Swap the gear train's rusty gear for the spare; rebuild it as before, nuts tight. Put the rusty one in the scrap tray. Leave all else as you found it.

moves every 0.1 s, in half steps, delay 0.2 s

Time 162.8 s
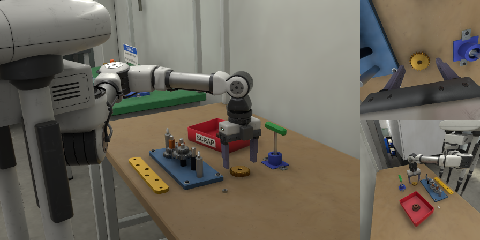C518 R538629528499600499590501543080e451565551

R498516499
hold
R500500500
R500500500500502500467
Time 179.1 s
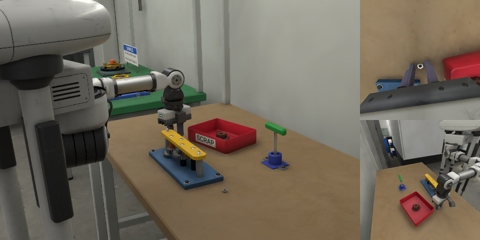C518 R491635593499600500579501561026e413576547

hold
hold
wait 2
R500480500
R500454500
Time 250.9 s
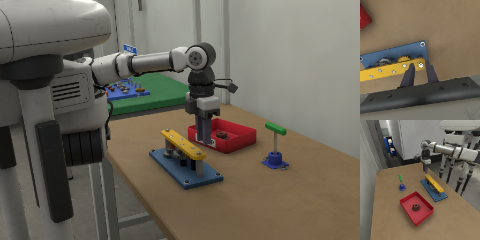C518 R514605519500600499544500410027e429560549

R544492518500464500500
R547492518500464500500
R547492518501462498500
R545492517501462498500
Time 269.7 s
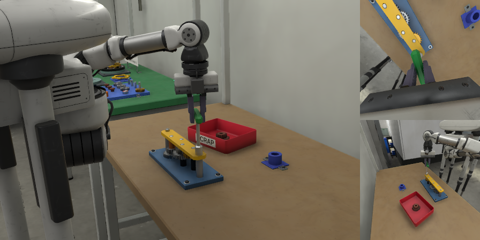C518 R509591518499600499600501506017e425550545

R498500499500528500500
R498500499500530500500
R498500499500528500500
R498500499500526500500
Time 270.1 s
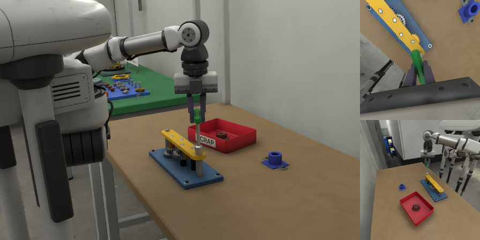C518 R509591518500600499600500496017e425551546

R498500499500526500500e504504501
R498500499500528500500e500494497
R498500499500528500500e498492496
R498500499502526501500e500492497
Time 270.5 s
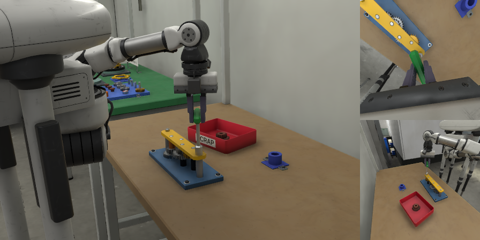C518 R509591518499600499599500486019e426552546

R498500499502526501500
R498500499500526500500
R498500499499526502500
R498500499499526502500
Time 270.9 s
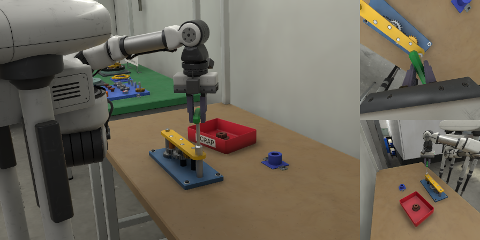C518 R509591518499600499597500476020e425550545

R498500499500526500500
R498500499500526500500
R497500498500524500500
R497500498500522500500
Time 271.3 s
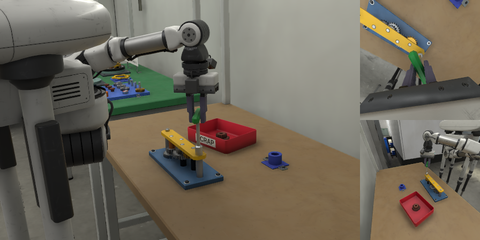C518 R509591518499600499594500467021e425552546

R497500498500522500500
R497500498499522502500
R497500498499522502500
R498500499500522500500
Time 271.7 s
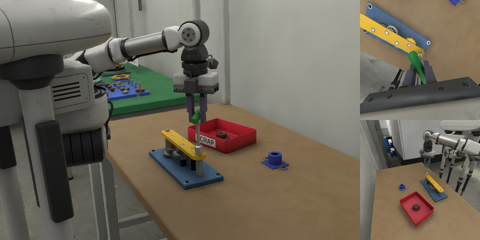C518 R509591518500600499592500461021e426553546

hold
hold
R497500498500482500500e496482492
R497500498502454501500
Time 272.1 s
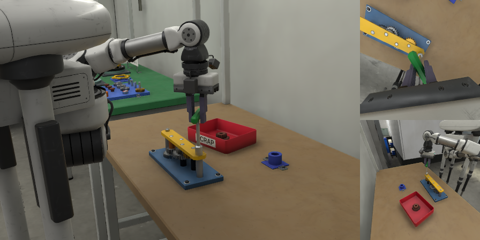C518 R509591518499600499590500457022e426553547

R498500499502462501500
R500500500499488502500
hold
hold
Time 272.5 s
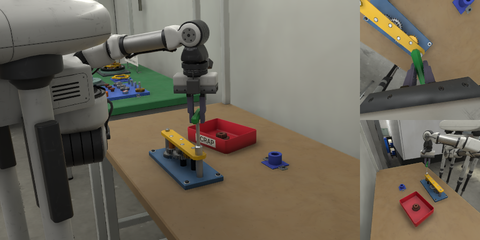C518 R508591517499600500598501479017e425549545

R498484499
R502468501
R517462508500494500500
R537468514500488500500
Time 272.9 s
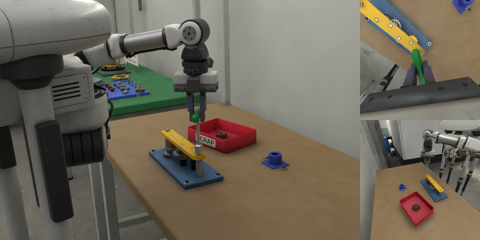C518 R508589518499600499598501479017e425548545

R562484525500482500500
R583500533501476498500
R594510539501472498500
R598512540501470498500
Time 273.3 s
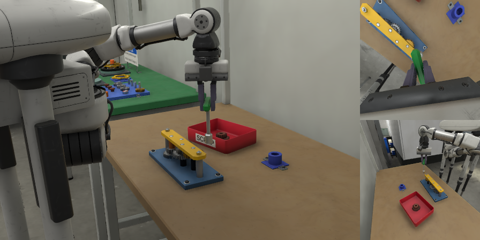C518 R518584522498600499599501489017e432544544

R596514539501470498500
R596518539501470498500
R596520539501470498500
R596520539501470498500
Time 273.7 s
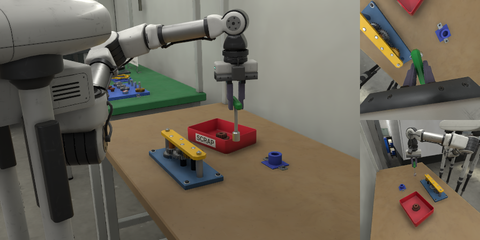C518 R538587530498600499599502510017e449543544

R595520540501472498500
R589524538501474498500
R569536528501480498500
R542548517501486498500
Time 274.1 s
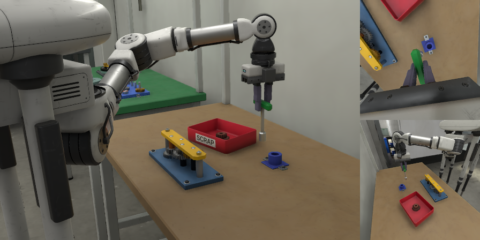C518 R558591539498600499595502531017e467545542

R518546509
R506536505
R500518500
R501506498
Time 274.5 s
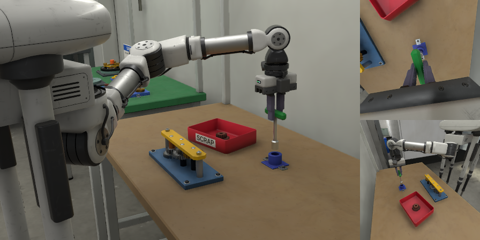C518 R566600542499600500592501539017e476550541

hold
hold
R498504499
R498510499
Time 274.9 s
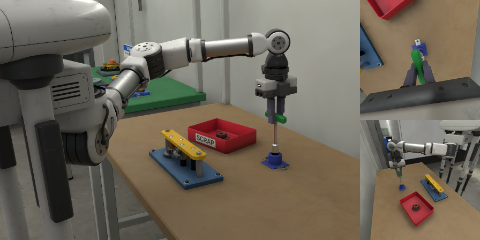C518 R566602542499600500592501539017e476551541

R498516499
R500520500
R499526502500498500500
R499530502
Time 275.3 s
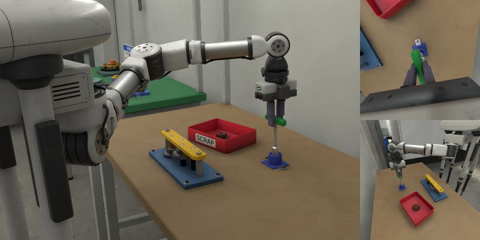C518 R566605542499600500592501539017e476552542

R500526500
R500520500
R500510500
hold
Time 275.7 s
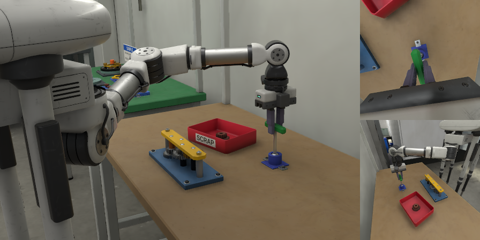C518 R566610542499600500592501539017e476554542

hold
R500502500500500500521
hold
hold
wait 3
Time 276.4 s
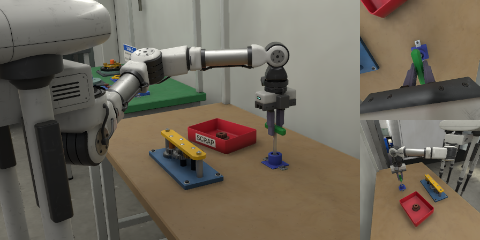C518 R566611542499600500592501539020e476555543

hold
hold
hold
hold
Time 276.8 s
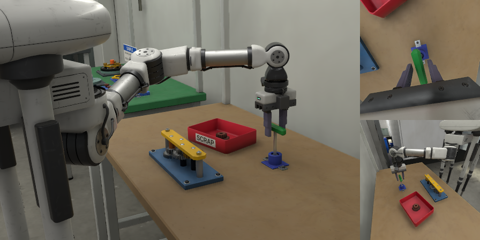C518 R566611542499600500592501539038e476555543

hold
hold
hold
hold
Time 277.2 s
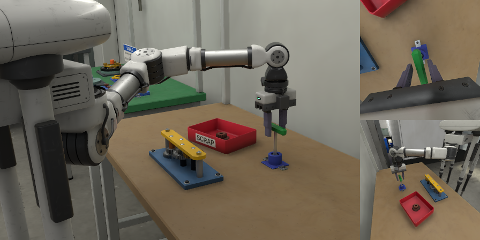C518 R566611542499600500592501539038e476555543

R500480500
R498458499
R493428500
R480408500
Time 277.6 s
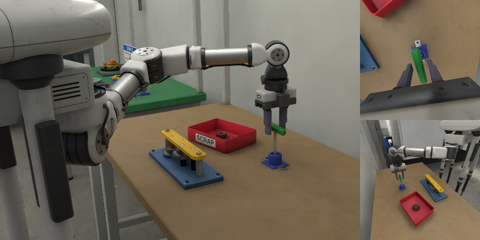C518 R566609542499600500592501539038e476554542

R456406499
R437420497
R444444497
R461466498
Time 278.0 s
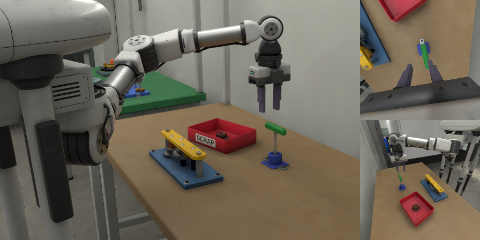C518 R559590541500600500592500539038e472546541

R481484498
hold
hold
hold
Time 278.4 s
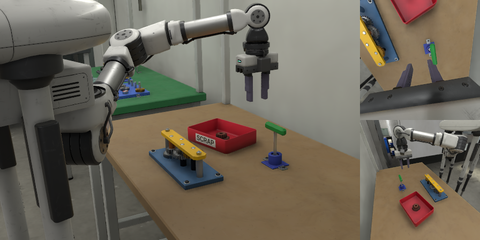C518 R552584541499600500592501539038e464541541

hold
hold
hold
hold
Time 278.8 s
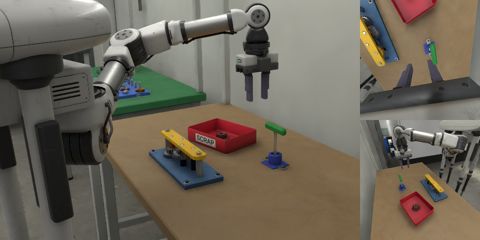C518 R552584541499600500592501539038e464541541

hold
hold
hold
hold
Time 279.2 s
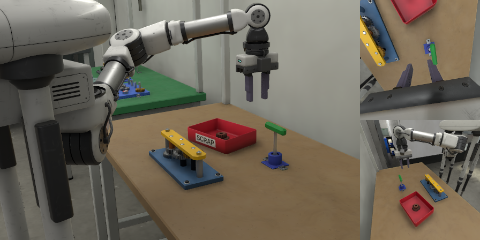C518 R552584541499600500592501539038e464541541

done
